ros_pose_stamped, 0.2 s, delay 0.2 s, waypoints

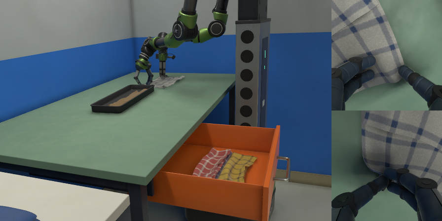R 519 -162 832, 4 7 -100, -47 88 5, 0, tips 0 -6 143, 12 4 146, -12 7 145. L 516 74 817, -1 -1 -100, 50 86 -2, 34, tips 0 26 145, 12 -25 147, -12 -25 146. Base. Camera -527 1688 1204, 47 -84 -28, -88 -47 -5
right_pose: {position: {x: 0.5189, y: -0.1621, z: 0.8319}, orientation: {x: -0.239, y: 0.970, z: 0.031, w: 0.028}}
right_gripper: {position: 0.0000}
right_thumb: {thumb_x: 0.0000, thumb_y: -0.0060, thumb_z: 0.1435}
right_index: {index_x: 0.0115, index_y: 0.0044, index_z: 0.1457}
right_middle: {middle_x: -0.0115, middle_y: 0.0065, middle_z: 0.1449}
left_pose: {position: {x: 0.5161, y: 0.0736, z: 0.8170}, orientation: {x: -0.260, y: -0.965, z: 0.008, w: 0.005}}
left_gripper: {position: 0.0337}
left_thumb: {thumb_x: 0.0000, thumb_y: 0.0259, thumb_z: 0.1453}
left_index: {index_x: 0.0115, index_y: -0.0245, index_z: 0.1466}
left_middle: {middle_x: -0.0115, middle_y: -0.0251, middle_z: 0.1463}
base: {forward: 0.0000, left: 0.0000, turn_left: 0.000}

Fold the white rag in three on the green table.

right_pose: {position: {x: 0.5189, y: -0.1620, z: 0.8312}, orientation: {x: -0.239, y: 0.970, z: 0.032, w: 0.026}}
right_thumb: {thumb_x: 0.0000, thumb_y: 0.0109, thumb_z: 0.1339}
right_index: {index_x: 0.0115, index_y: -0.0102, index_z: 0.1384}
right_middle: {middle_x: -0.0115, middle_y: -0.0053, middle_z: 0.1392}
left_pose: {position: {x: 0.5139, y: 0.0727, z: 0.8144}, orientation: {x: -0.260, y: -0.965, z: 0.020, w: 0.007}}
left_gripper: {position: 0.0219}
left_thumb: {thumb_x: 0.0000, thumb_y: 0.0202, thumb_z: 0.1452}
left_index: {index_x: 0.0115, index_y: -0.0170, index_z: 0.1467}
left_middle: {middle_x: -0.0115, middle_y: -0.0191, middle_z: 0.1463}
base: {forward: 0.0007, left: -0.0003, turn_left: 0.000}
